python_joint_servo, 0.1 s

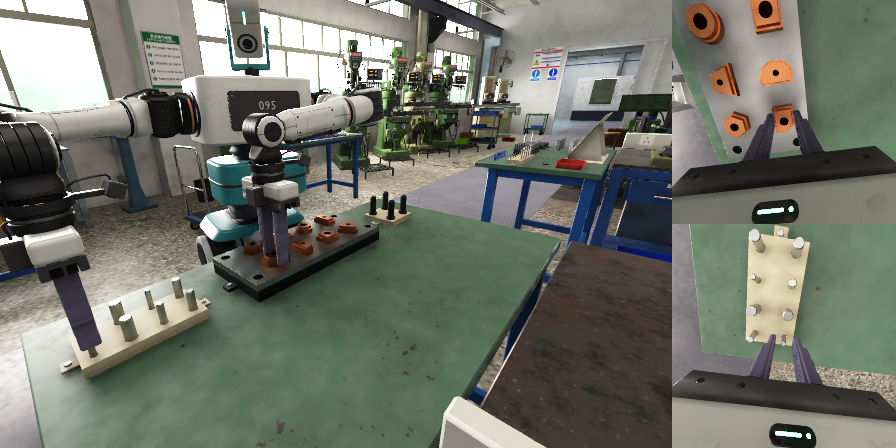R joints 79 73 -80 91 86 -89 -82, 452 -461 882, 0 -1 -100, 99 17 0, 31. L joints 92 -11 -97 74 -86 83 5, 397 -131 879, 0 0 -100, 99 17 0, 36. Torso joints 341. Base. Camera 966 -387 1184, -75 55 -36, 60 80 -2
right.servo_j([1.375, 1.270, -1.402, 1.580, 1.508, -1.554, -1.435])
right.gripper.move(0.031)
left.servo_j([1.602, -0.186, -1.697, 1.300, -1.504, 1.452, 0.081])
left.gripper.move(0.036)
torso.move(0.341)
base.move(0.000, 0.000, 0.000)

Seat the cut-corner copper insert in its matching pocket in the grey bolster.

right.servo_j([1.362, 1.270, -1.405, 1.581, 1.504, -1.536, -1.435])
left.servo_j([1.597, -0.186, -1.701, 1.300, -1.508, 1.447, 0.081])
left.gripper.move(0.000)
